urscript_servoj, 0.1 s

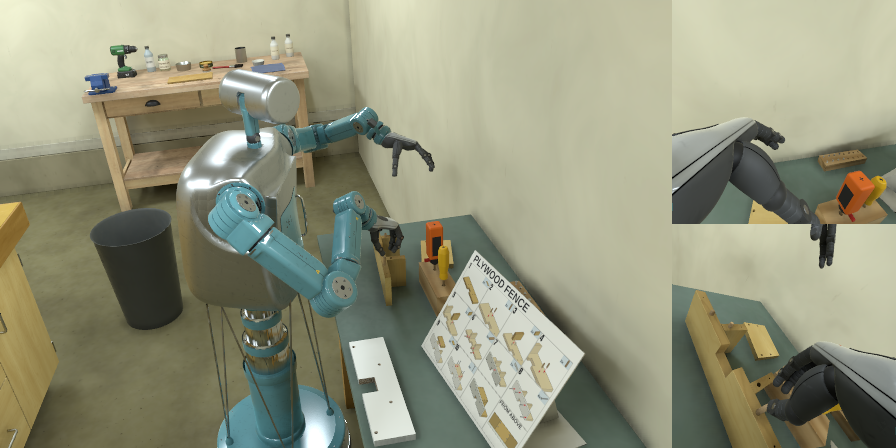R joints 52 10 -69 118 19 -90 47, 392 72 148, 7 4 -100, 82 57 8, 18, tips 15 30 124, 24 63 126, 6 63 125. L joints 22 69 -2 133 64 -62 81, 467 260 320, 25 -66 -70, -94 -35 -1, 96, tips 15 12 123, 24 -106 124, 6 -106 125. Torso joints 331. Base. Camera 501 -1429 1055, -15 87 -47, 99 13 -8
servoj([0.9003, 0.1683, -1.2108, 2.0566, 0.3250, -1.5750, 0.8279]) # right
rq_move(207) # right
set_thumb([0.015, 0.030, 0.124]) # right
set_index([0.024, 0.063, 0.126]) # right
set_middle([0.006, 0.063, 0.125]) # right
servoj([0.3822, 1.2091, -0.0299, 2.3162, 1.1167, -1.0765, 1.4220]) # left
rq_move(0) # left
set_thumb([0.015, 0.012, 0.123]) # left
set_index([0.024, -0.106, 0.124]) # left
set_middle([0.006, -0.106, 0.125]) # left
set_torso([0.331])
set_base([0.000, 0.000, 0.0000])

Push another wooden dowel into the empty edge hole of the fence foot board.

servoj([0.8962, 0.1644, -1.2156, 2.0294, 0.3162, -1.5496, 0.8223]) # right
rq_move(206) # right
set_index([0.024, 0.064, 0.125]) # right
set_middle([0.006, 0.064, 0.125]) # right
set_thumb([0.016, 0.013, 0.123]) # left
set_middle([0.007, -0.107, 0.125]) # left
